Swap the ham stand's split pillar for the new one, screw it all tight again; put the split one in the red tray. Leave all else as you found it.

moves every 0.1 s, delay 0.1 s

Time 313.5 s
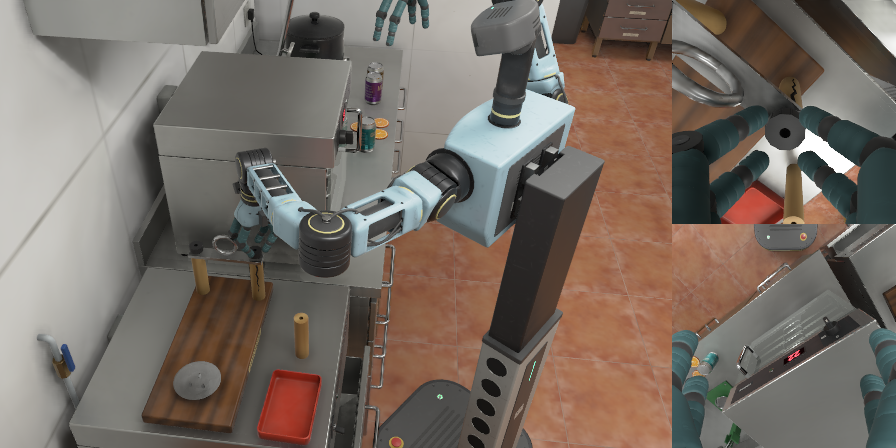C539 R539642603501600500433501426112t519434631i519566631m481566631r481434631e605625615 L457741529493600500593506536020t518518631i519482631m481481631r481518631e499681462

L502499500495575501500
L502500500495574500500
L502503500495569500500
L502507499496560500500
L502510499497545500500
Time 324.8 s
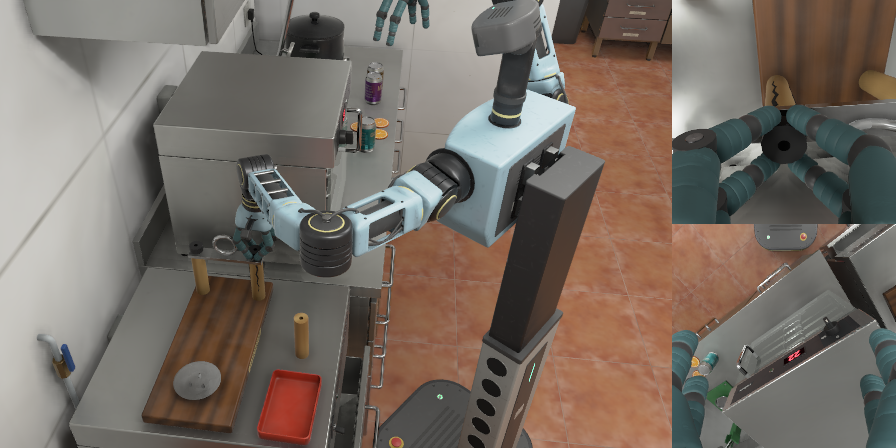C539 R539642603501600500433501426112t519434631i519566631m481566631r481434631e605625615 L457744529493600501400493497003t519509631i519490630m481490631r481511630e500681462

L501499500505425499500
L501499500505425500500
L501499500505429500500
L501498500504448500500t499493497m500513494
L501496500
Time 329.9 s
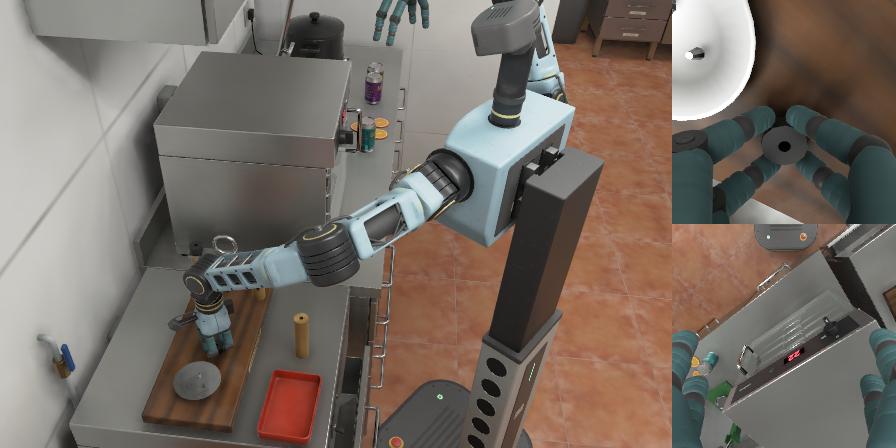C539 R539642603501600500433501426112t519434631i519566631m481566631r481434631e605625615 L438778485500600501452499588007t519509630i519486630m481490630r481517630e501685461

Lt500502500i500498500m500498500r500502500
Lt500504500i500496500m500496500r500504500
Lt500509500i500494500m500492500r500506500
Lt499510500i500496501m500491501r500503501
Lm500492501r500500501
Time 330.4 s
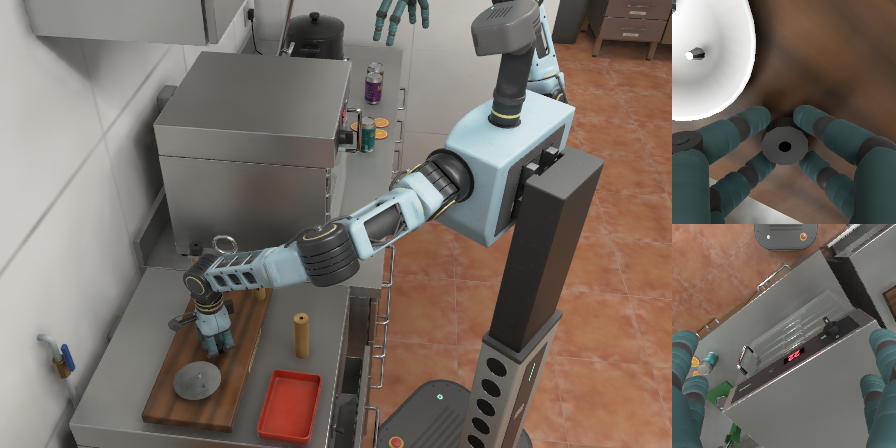C539 R539642603501600500433501426112t519434631i519566631m481566631r481434631e605625615 L438778485500600501452499588020t519518631i519482630m481484630r481521630e501685461

Lt499503500i500499501m500496501
Li500499501
Lt500499500
L501494500
L501486500
L501473500499502499500
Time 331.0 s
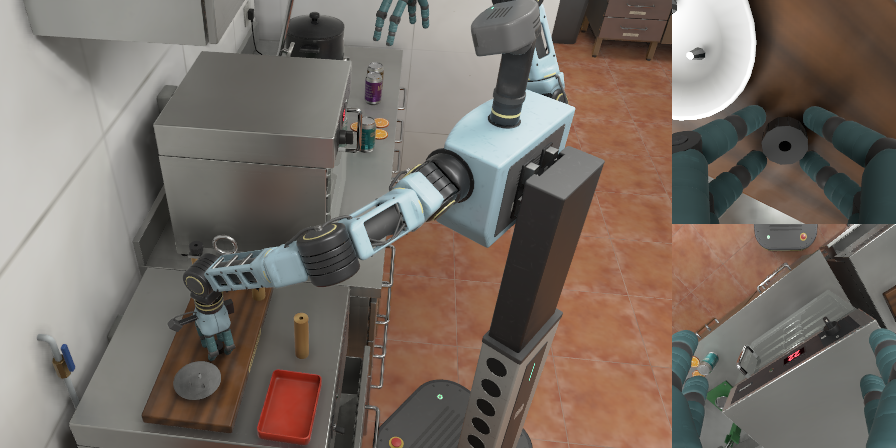C539 R539642603501600500433501426112t519434631i519566631m481566631r481434631e605625615 L438776485500600501452499588024t518520631i519480631m481480631r481520631e501685460

L502459500499505499500
L502446500500508499500
L502436500500510499500
L502430500500511499500e512481493
L502427500500512498500e511485494
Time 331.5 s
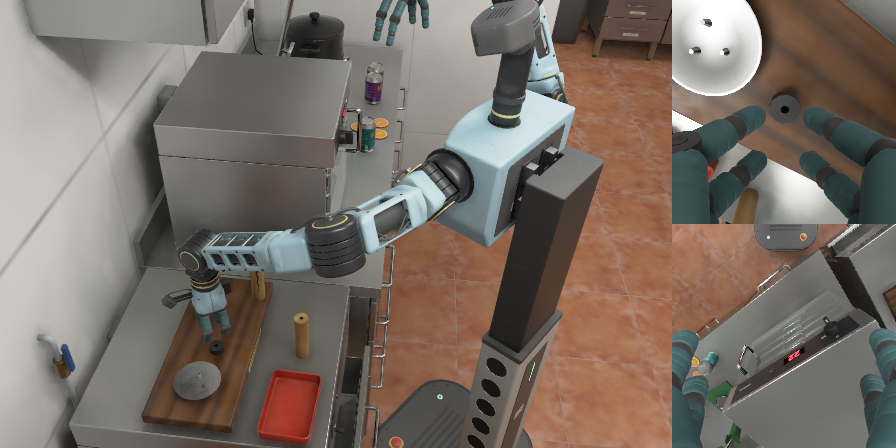C539 R539642603501600500433501426112t519434631i519566631m481566631r481434631e605625615 L438756485501600500461500592024t518520631i519480631m481480631r481520631e505676458

L501427503500515498500e507492496
L499428507500521498500
L495435518501532498500
L491447533501546498500
L487464548502559498500r500501500
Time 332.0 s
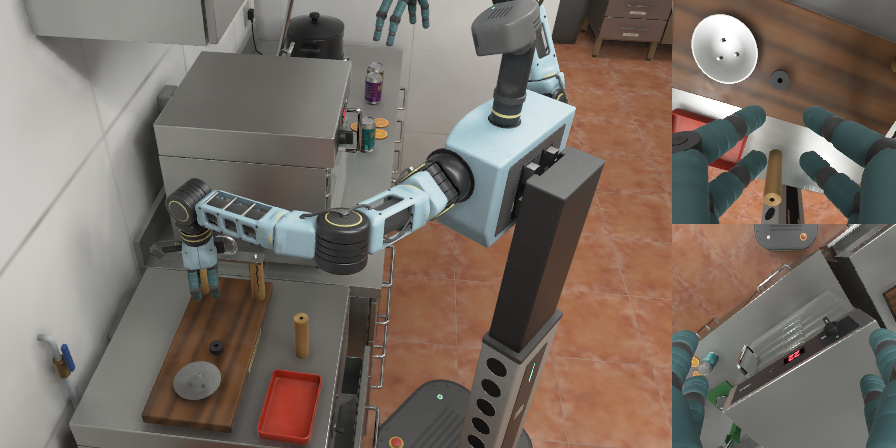C539 R539642602501600501433501426112t519434631i519566631m481566631r481434631e605625615 L436729490502600500495500600024t518520631i519480631m481480631r481520631e505676458

L484480556502566498500
L482492561503569498500e457557555
L482498564503570498500e462535559
L482499566503571499500e467513559
L483498566503571500500e472498557
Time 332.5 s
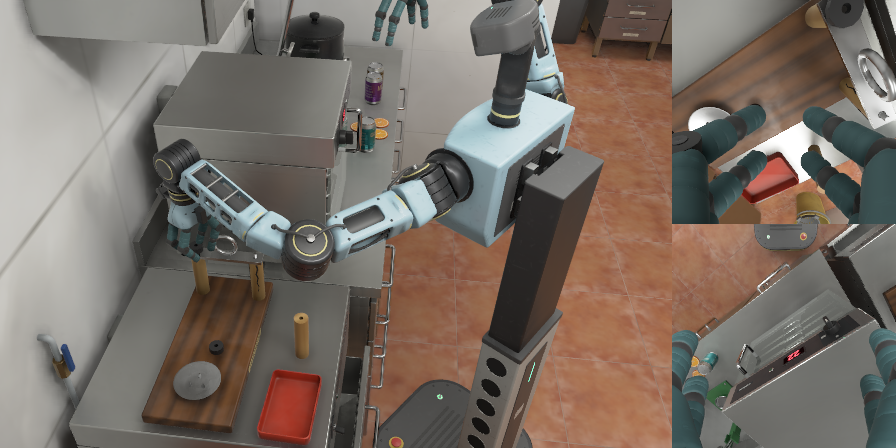C539 R539642603501600501433501426112t519434631i519566631m481566631r481434631e605625615 L428725513506600500577495563024t518520631i519480631m481480631r481520631e489695477

L485503559503570500500e478494552
L487513550504568500500
L490522535504560500500
L494527521503548500500
L498523510502532500500
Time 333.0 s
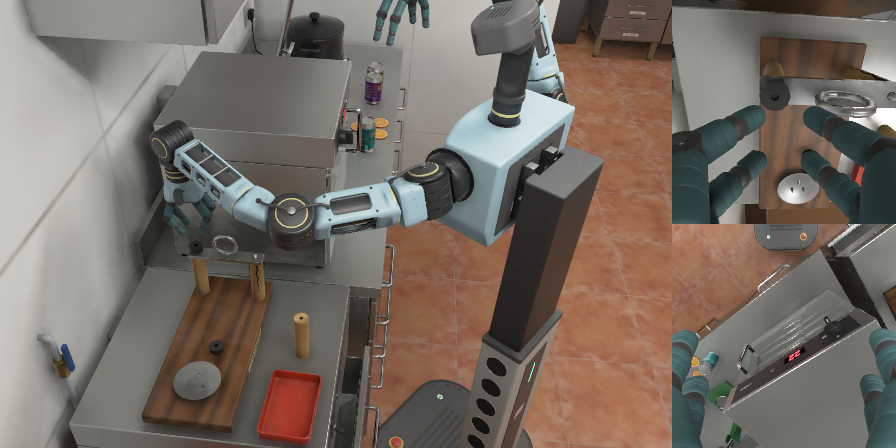C539 R539642603501600500433501426112t519434631i519566631m481566631r481434631e605625615 L423730532507600499598493480024t518520631i519480631m481480631r481520631e483694493

L501514503501517500500
hold
hold
hold
hold
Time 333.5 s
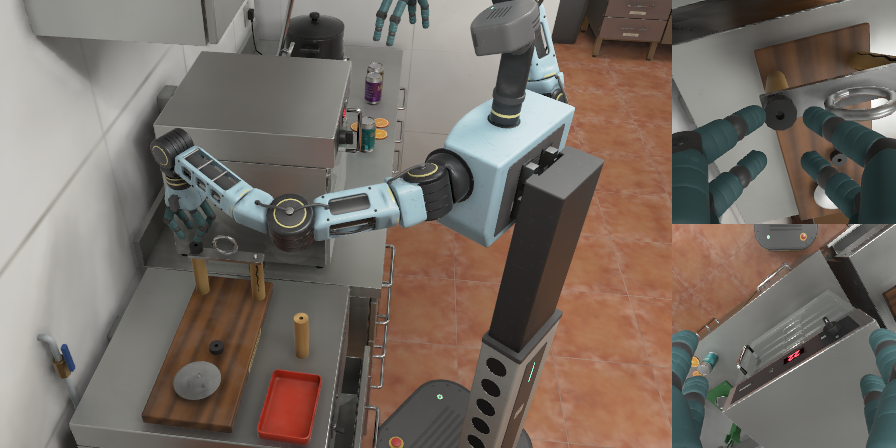C539 R539642603501600500433501426112t519434631i519566631m481566631r481434631e605625615 L422734533507600499594493465024t518520631i519480631m481480631r481520631e483695494

L502505501i500501500
L502512501t500498500i500506499m500506499r500495499
L502519501500501500500i500502500m500502500r500498500
L502524501i500505499m500505499r500495499
L502524500t500501500i500499500m500499500r500501500
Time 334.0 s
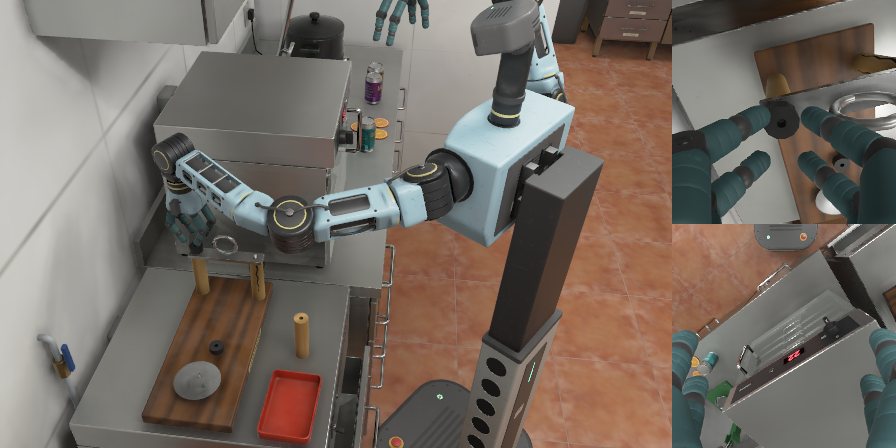C539 R539642603501600500433501426112t519434631i519566631m481566631r481434631e605625615 L422739533507600499593493465019t518518631i519483631m481483631r481518630e483697493

L502520500t500498500i500504499m500505499r500496499
L502513500t500500501i500498501m500499501r500501501
hold
hold
Li500498500m500498500
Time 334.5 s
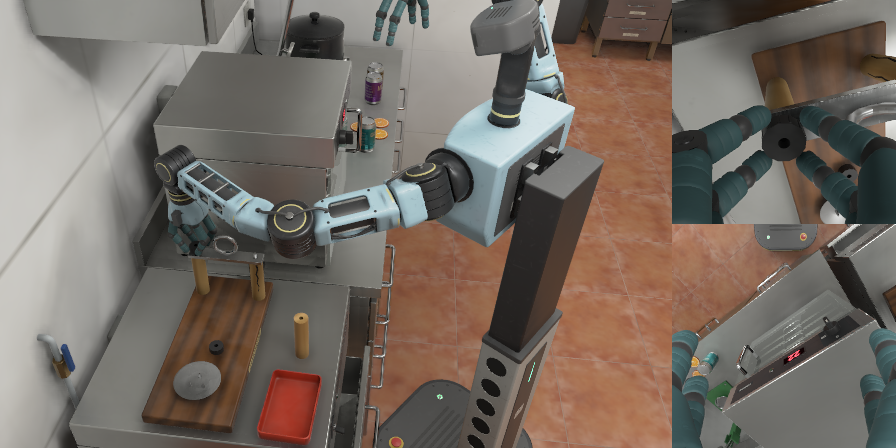C539 R539642603501600500433501426112t519434631i519566631m481566631r481434631e605625615 L422745533507600499593493465020t518519632i519482631m481482631r481518631e483699493

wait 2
L502499500500499500500t500494500i500506500m500505500r500495500
L502499499500498500500i500505500m500505500
L502499499500496500500t500494500i500505500m500505500r500495500
L502499500500492500500t500494500i500505500m500505500r500495500
L502499500499483501500t500499500i500505500m500501500r500495500
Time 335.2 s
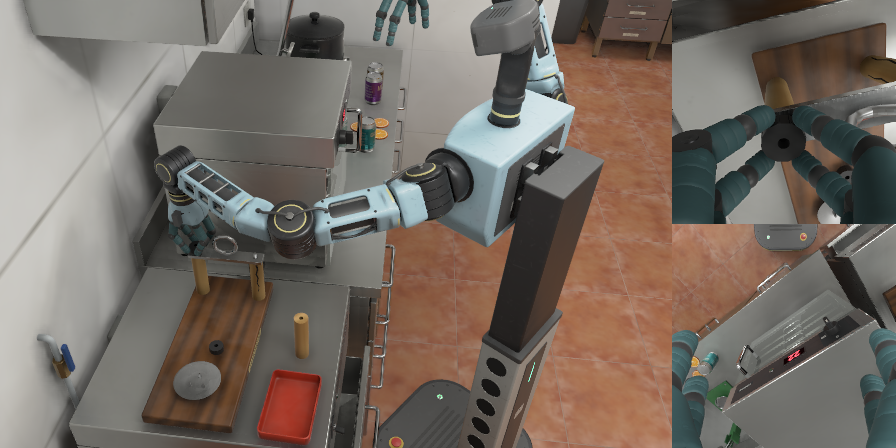C539 R539642603501600500433501426112t519434631i519566631m481566631r481434631e605625615 L422745533507600499595493468010t518513632i519487631m481486631r481513631e483699493

L502499500498471501500t500499499i500505500r500495500
L502499500497454501500t500496499i500502499m500503499r500498499
L502499500496440500500t500493497i500506497m500509497r500494497
L502499500496431500500t500490496i500510495m500513495r500490495
L502498500495427500500t500490496i500512494m500515494r500487494
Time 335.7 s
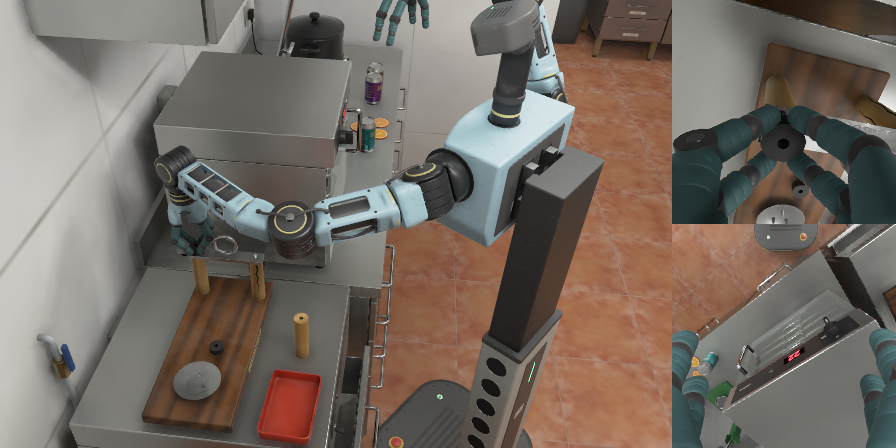C539 R539642603501600500433501426112t519434631i519566631m481566631r481434631e605625615 L422745533507600500595493530001t519508630i519491630m481489631r481509631e483699493

L502498500495426501500
L502498500495426501500m500511495r500489495
L502498500495426501500
L502497500495426501500
L502497500495425500500
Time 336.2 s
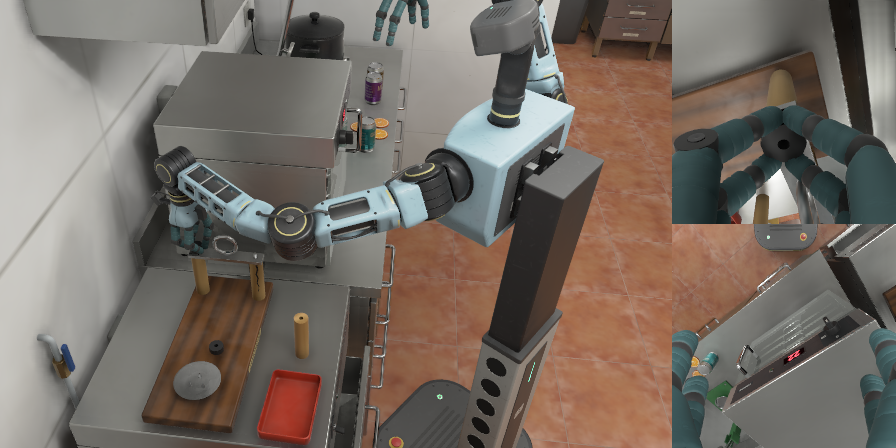C539 R539642603501600500433501426112t519434631i519566631m481566631r481434631e605625615 L422745533507600500524499597000t519506630i519492630m481491630r481509630e484700493

L502498500495425500500
L502498500495425500500
L502498500494425500500
L502497500494426500500e501505506
L502497500494426500500
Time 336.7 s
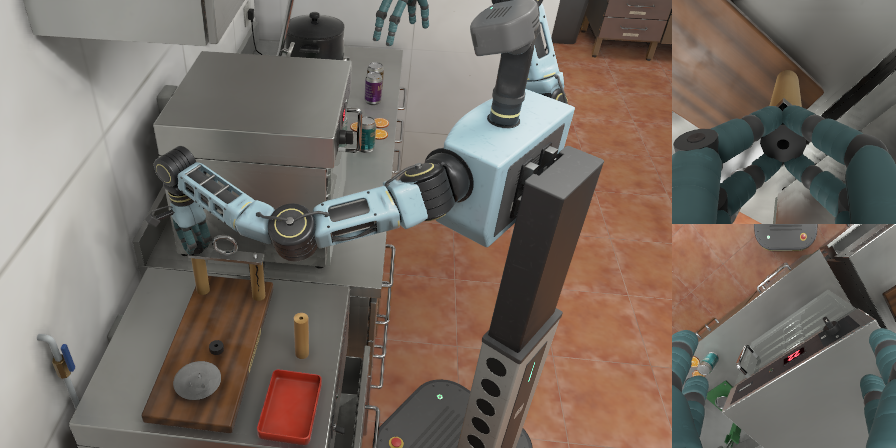C539 R539642603501600500433501426112t519434631i519566631m481566631r481434631e605625615 L422745533507600500428505570000t519506630i519492630m481491630r481508630e484701494

L503497500495426500500
L503498500495425501500
L503497500495425501500
L503497500495425500500
L503497500495425500500
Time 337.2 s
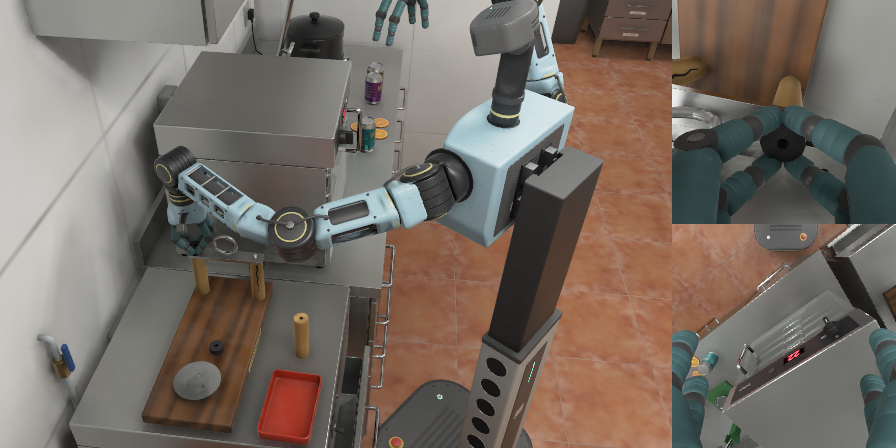C539 R539642602501600500433501426112t519434631i519566631m481566631r481434631e605625615 L422745533506600500404506474000t519506630i519492630m481491630r481508630e484703494

L502498500495425500500
L502498501494426500500
L502498501494426500500e500505509
L502498501495426500500
L502498500495425500500
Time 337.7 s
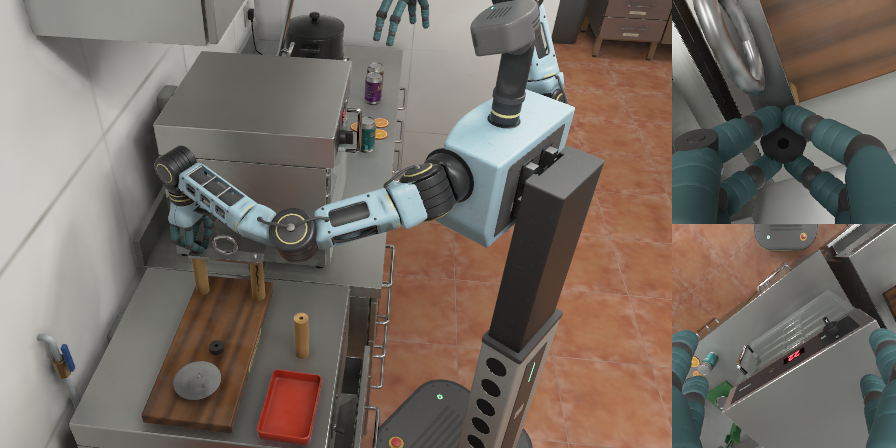C539 R539642602501600500433501426112t519434631i519566631m481566631r481434631e605625615 L422745533506600499473501404000t519506630i519492630m481492630r481508630e484705496

L502497500495425500500
L502498500495429500500
L502498500497448500500
hold
hold
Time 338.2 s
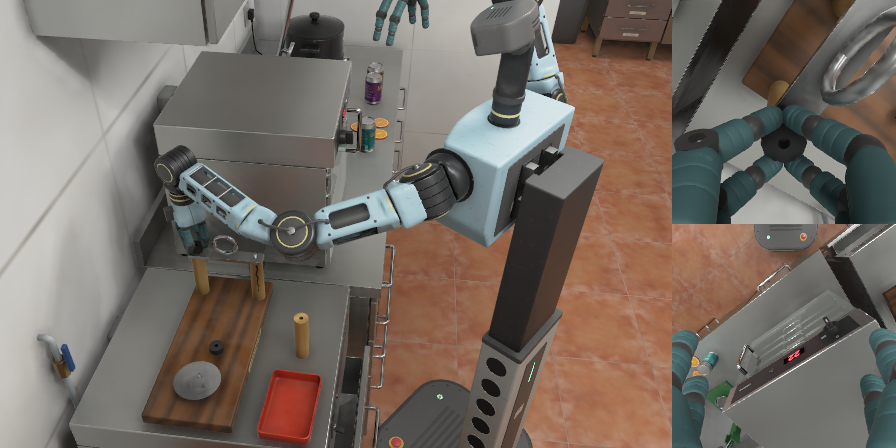C539 R539642603501600500433501426112t519434631i519566631m481566631r481434631e605625615 L422745533506600499554496416000t519506630i519492630m481492629r481508630e484707497

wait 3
L502497500t499495498i500509496m500508497r500491496
L502496500t499502499i500502498m500501499r500499498
L502493500500502500500t499509501i500493501m500493501r500507501
L502490500500507500500t499511501i500490501m500490502r500510501
L502488500501519500500t499511501i500490501m500490502r500510501
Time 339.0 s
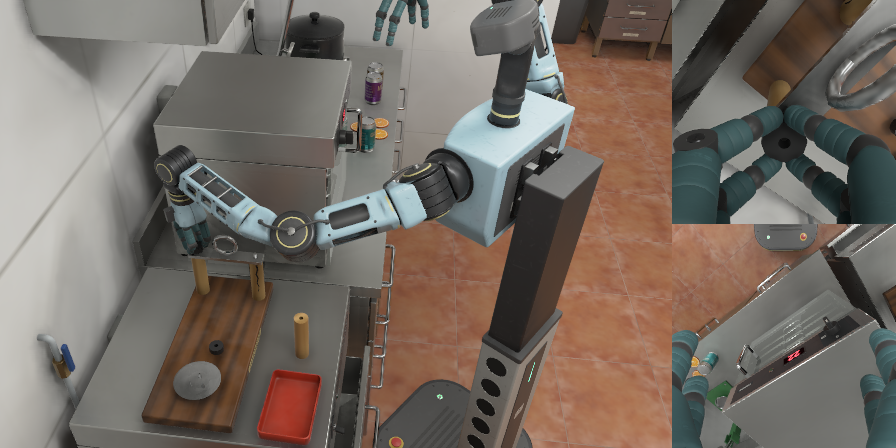C539 R539642603501600500433501426112t519434631i519566631m481566631r481434631e605625615 L422744533506600500556496417006t519511630i519489630m481489630r481511630e484706497

L503490500502533499500t500507501i500492501m500492501r500508501
L502493500504551499500t500502500i500497500m500497500r500503500
L502496500504565499500r500499500
L502498500505574500500i500501500m500501500r500499500e499497500
L502499500505578500500t500499500r500499500
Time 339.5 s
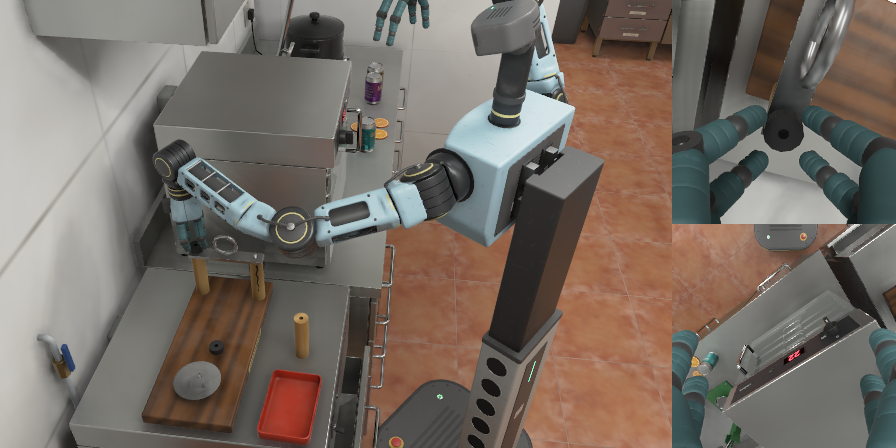C539 R539642603501600500433501426112t519434631i519566631m481566631r481434631e605625615 L422741533507600499500499400022t519519631i519481631m481481631r481519631e484704496

L502499500505579500500
L502499500505580500500
L502499500505580500500
L502499500506580499500
L502499500506580499500
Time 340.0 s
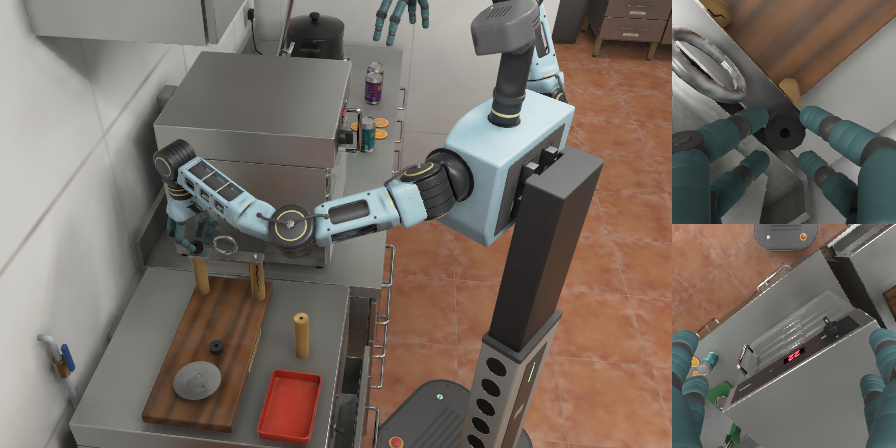C539 R539642603501600500433501426112t519434631i519566631m481566631r481434631e605625615 L422741533507600499406506465020t519518631i519482631m481482631r481518631e484702495

L502499500505580499500
L502499500505580500500
L502498500506580500500
L502499500506580500500
L502499500506580500500
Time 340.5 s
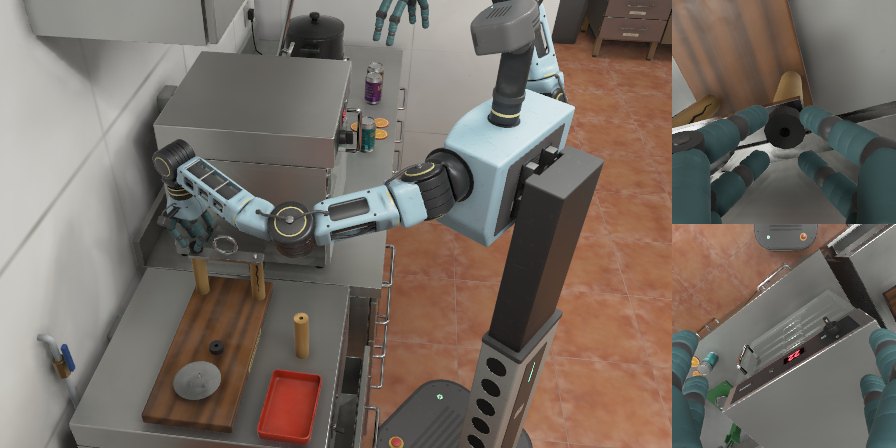C539 R539642603501600500433501426112t519434631i519566631m481566631r481434631e605625615 L422741533507600499420506560020t519518631i519482631m481482631r481518631e483700494

L502499500506580500500
L502499500505580500500
L502499499505580500500
L502499500505580500500
L502498500506580499500
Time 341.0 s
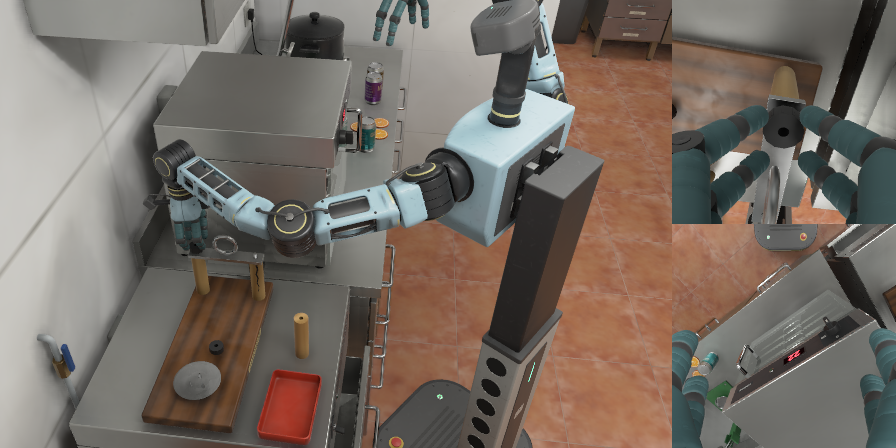C539 R539642603501600500433501426112t519434631i519566631m481566631r481434631e605625615 L422741533507600499519500598020t519518631i519482631m481482631r481518631e483699493

L502498500506580499500
L502499500506580499500
L502500500505578500500
L502502500505572500500
L502506500504563500500
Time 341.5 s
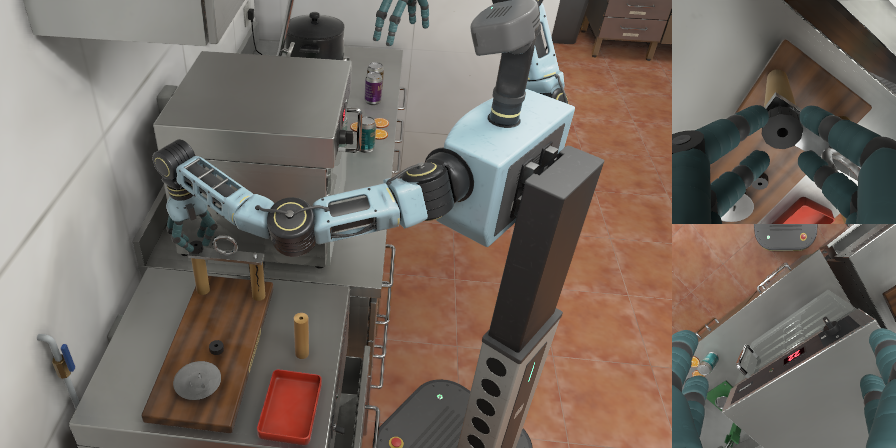C539 R539642603501600500433501426112t519434631i519566631m481566631r481434631e605625615 L422741533507600499596494528020t519518631i519482631m481482631r481518631e483697493

L502508500503548500500
L502510500502532500500
L502507500501518500500
L502503500501508500500
hold
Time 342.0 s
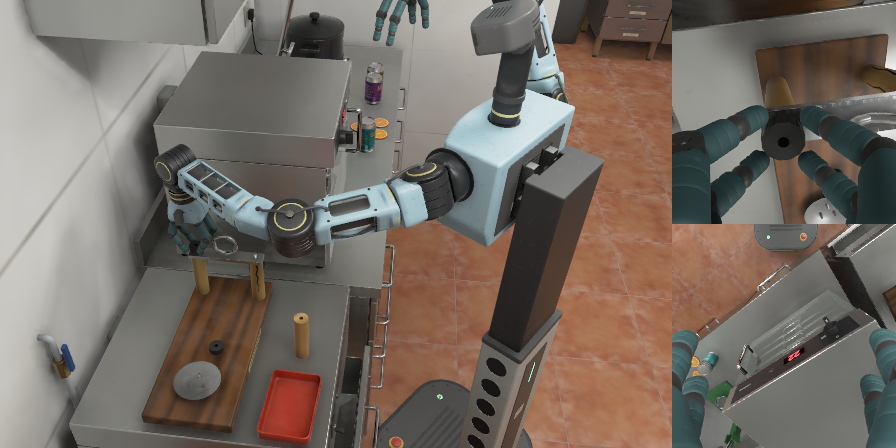C539 R539642603501600500433501426112t519434631i519566631m481566631r481434631e605625615 L422745533507600499596493473020t519518631i519482631m481482631r481518631e483698493

hold
hold
L502499499500499500500t500495500i500505500m500505500r500495500
L502499499499498500500
L502499499499496500500t500495500i500505500m500505500r500495500
L502499500499493500500t500495500i500505500m500506500r500495500
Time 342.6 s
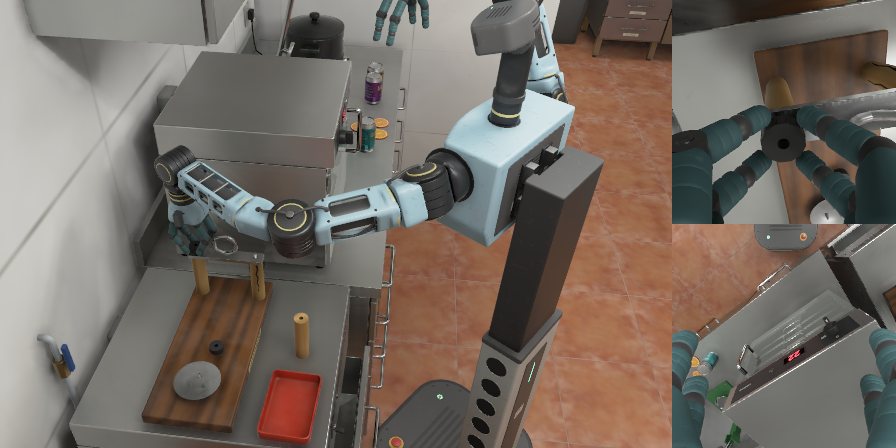C539 R539642603501600500433501426112t519434631i519566631m481566631r481434631e605625615 L422745533507600499596493473013t519514631i519485631m481485631r481515631e483698492

L502499500499483500500t500497500i500505500m500506500r500495500
L502499500498471500500t500500499i500506500m500506500r500495500
L502499500497454501500i500506500m500507500r500495500e500505503
L502499500496440501500t500501500i500506500m500507499r500494500
L502499500495431501500i500506499r500494499
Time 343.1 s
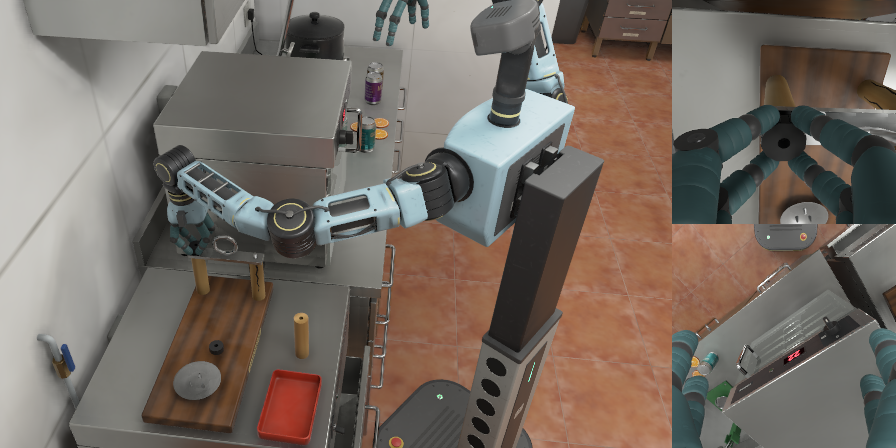C539 R539642603501600500433501426112t519434631i519566631m481566631r481434631e605625615 L422745533507600499599493509007t519513631i519490632m481490632r481511632e483699493

L502500500495427500500t500497499i500507497m500507496r500494497
L503500500495426500500t500493497i500512494m500513494r500488494
L503500500495426501500t500490496i500516492m500517492r500484492
L503499501494426501500
L503498501494426501500
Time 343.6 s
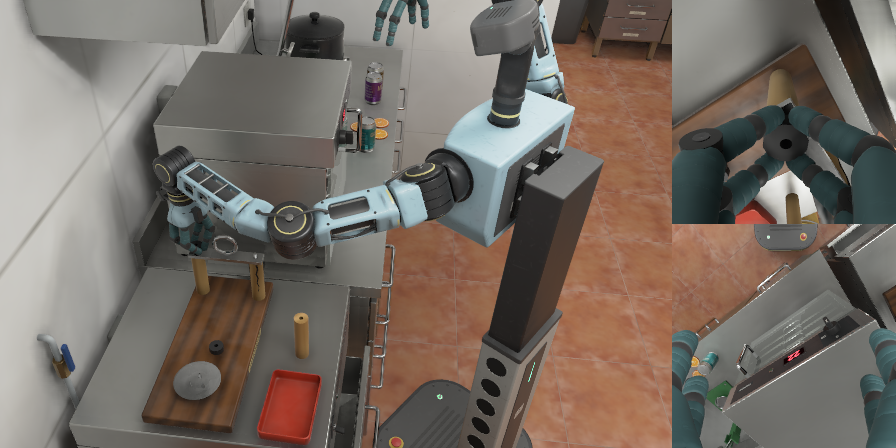C539 R539642602501600500433501426112t519434631i519566631m481566631r481434631e605625615 L422745533507600499546497589001t519510630i519493631m481494631r481509631e484700493

L503498501495425501500m500514493
L502498501495425501500
L502498501495425501500
L502498501495426500500
L501498501495426501500
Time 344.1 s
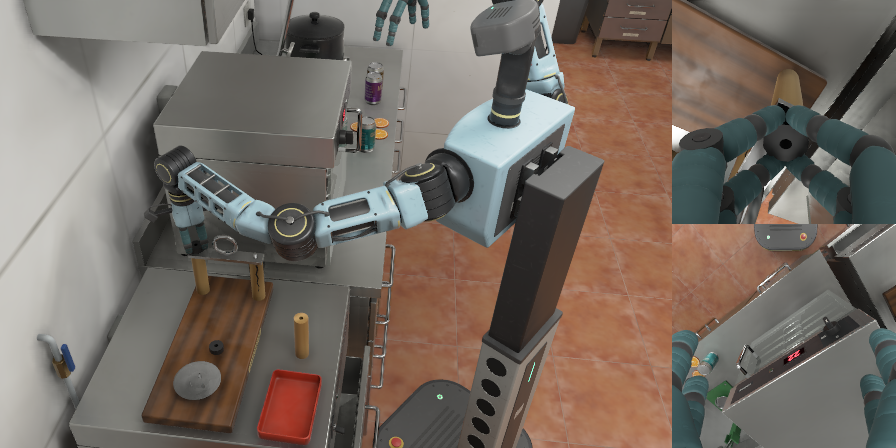C539 R539642603501600500433501426112t519434631i519566631m481566631r481434631e605625615 L422745533507600499447504585000t519509630i519493631m481494631r481508631e484701494

L501498500495426501500
L501498500494425501500e500506506
L501498500495425500500
L501499500495425500500
L501498500495425501500
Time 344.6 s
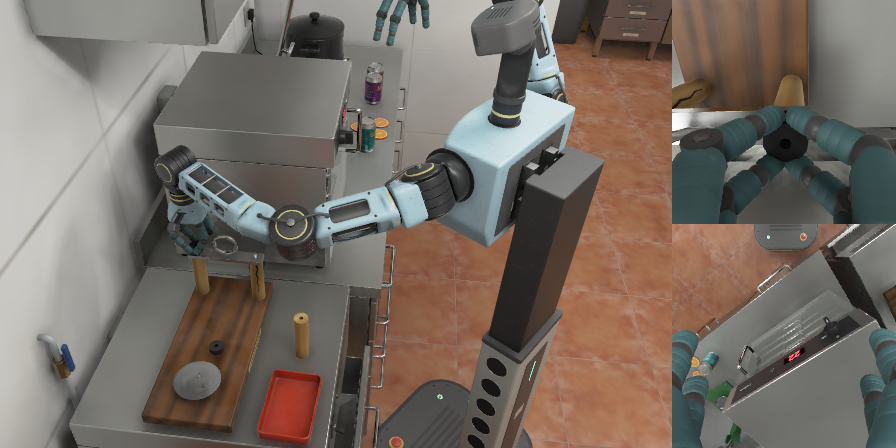C539 R539642603501600500433501426112t519434631i519566631m481566631r481434631e605625615 L423745533507600500400507498000t519509630i519493631m481494631r481508631e484703495

L501498500494425501500
L501498499494425500500
L501498499494426500500
L502498499494426500500
L502498499494425500500
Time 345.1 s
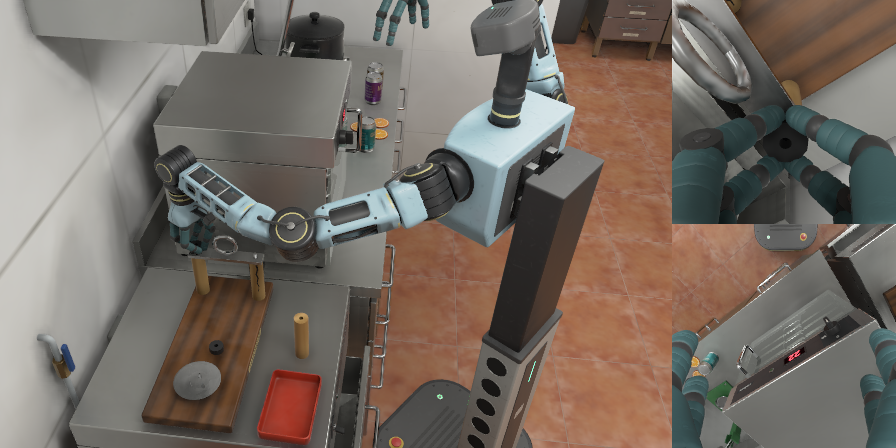C539 R539642603501600500433501426112t519434631i519566631m481566631r481434631e605625615 L422745533507600500451503413000t520509630i519493631m481495631r481507630e484705495

L502498499495425500500
L502498499495425500500
L503498499495429500500e500506508
L503498499496448500500
hold
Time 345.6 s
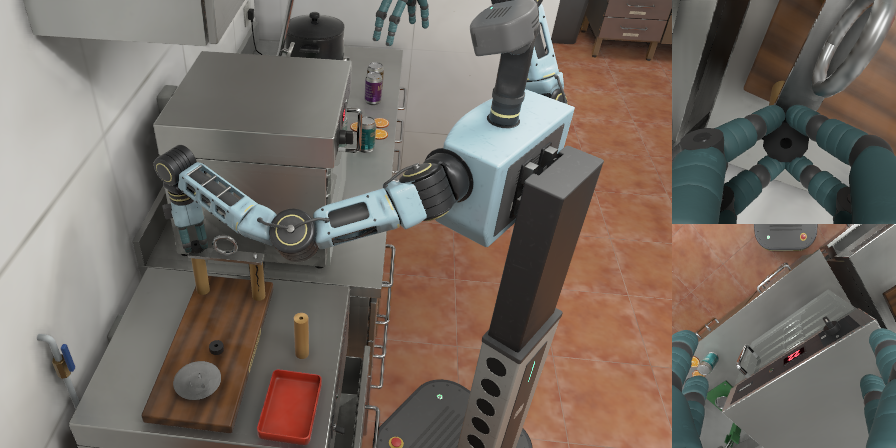C539 R539642603501600500433501426112t519434631i519566631m481566631r481434631e605625615 L422745533507600499548496413000t520509630i519493631m481495631r481507631e484707497

hold
hold
hold
hold
Lt499496498i500512494m500510495r500489495
L503496499t499501500i500503497m500501498r500498498
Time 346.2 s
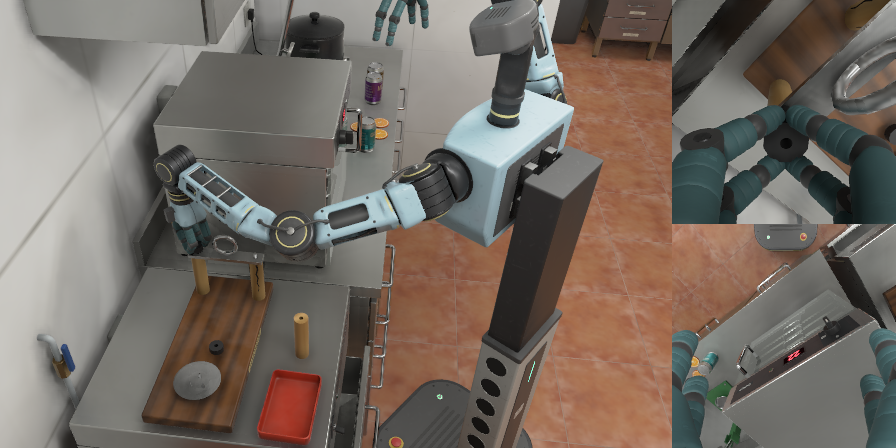C539 R539642603501600500433501426112t519434631i519566631m481566631r481434631e605625615 L422745533507600499563495422000t520509630i519493631m481495631r481507631e484707497

L503493499500503500500t499507501i500493499m500491500r500507500
L503490499501507500500t499509501i500490499m500488500r500510500
L503487499502518500500t499509501i500490500m500487501r500511501
L503488500502531499500i500492500m500490501r500509501
L502493500503548499500t500502500i500496500m500496500r500504500
L501496501504561499500t500499500i500499500m500499500r500501500
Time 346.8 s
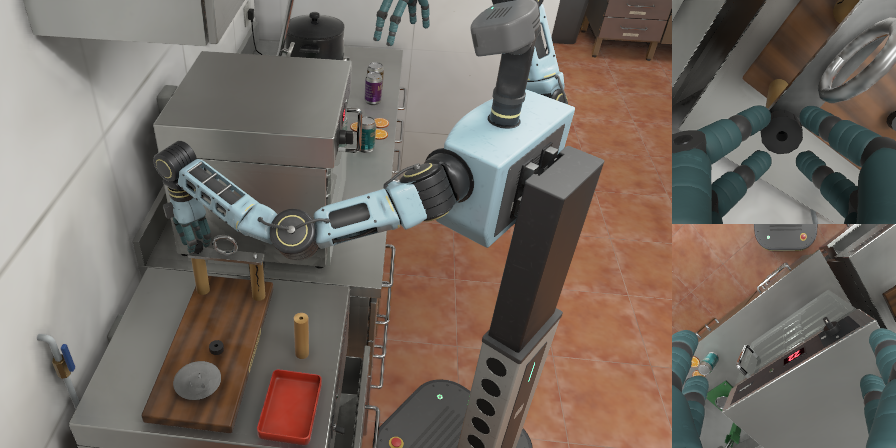C539 R540642602500600500433501426112t519434631i519566631m481566631r481434631e605625615 L423741533507600499537497407022t518519631i519481631m481480631r481519631e484705497

L501498500505570499500t500499500i500501500m500502500r500499500
L502498500505573500500
L503499500505575500500m500501500r500499500
L503499500505575500500
L502499500505575499500
